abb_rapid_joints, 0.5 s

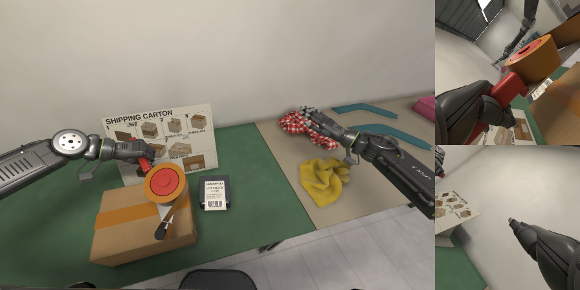R joints 27 63 -32 83 -30 37 92, 580 -318 1017, 49 50 -71, 50 50 70, 25, tips 47 87 62, 23 121 81, 4 129 85, -15 122 82, -34 105 70. L joints 35 78 -48 115 124 -43 -65, 432 217 1010, 15 -32 -93, -24 90 -35, 0, tips 12 -22 107, 17 -29 86, 4 -25 70, -11 -34 71, -17 -24 66. Torso joints 780. Base. Camera 132 1 1449, 66 1 -75, 2 -100 0
T_ROB_R: MoveAbsJ [26.5,63.0,-32.1,83.2,-30.0,37.3,92.1], vmax, fine, tool0;
T_ROB_R: g_MoveTo 25.3;
T_ROB_R: Set_thumb [47.0,86.9,62.0];
T_ROB_R: Set_index [22.5,120.6,81.3];
T_ROB_R: Set_middle [3.7,129.0,85.2];
T_ROB_R: Set_ring [-14.8,122.0,81.8];
T_ROB_R: Set_little [-33.5,104.8,69.9];
T_ROB_L: MoveAbsJ [35.4,77.5,-48.0,115.3,123.8,-43.1,-65.1], vmax, fine, tool0;
T_ROB_L: g_MoveTo 0.0;
T_ROB_L: Set_thumb [11.5,-22.5,107.3];
T_ROB_L: Set_index [17.3,-29.0,86.5];
T_ROB_L: Set_middle [4.0,-25.4,70.5];
T_ROB_L: Set_ring [-10.8,-33.9,70.7];
T_ROB_L: Set_little [-16.9,-23.9,66.3];
Set_torso [780.0];
Set_base [0.0,0.0,0.0];

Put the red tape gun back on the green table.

T_ROB_R: MoveAbsJ [25.8,63.6,-31.7,84.3,-29.7,36.8,92.0], vmax, fine, tool0;
T_ROB_R: g_MoveTo 25.0;
T_ROB_R: Set_thumb [47.1,86.9,62.0];
T_ROB_R: Set_index [22.2,119.8,81.6];
T_ROB_R: Set_middle [3.7,128.7,85.9];
T_ROB_R: Set_little [-33.5,104.6,70.3];
T_ROB_L: MoveAbsJ [34.9,78.2,-47.7,115.6,125.1,-42.9,-65.8], vmax, fine, tool0;
T_ROB_L: Set_thumb [9.5,-42.7,103.2];
T_ROB_L: Set_index [17.8,-21.0,77.2];
T_ROB_L: Set_middle [5.2,-23.4,64.9];
T_ROB_L: Set_ring [-11.5,-34.1,66.9];
T_ROB_L: Set_little [-12.9,-22.2,59.1];
Set_base [51.3,-37.9,-6.2];
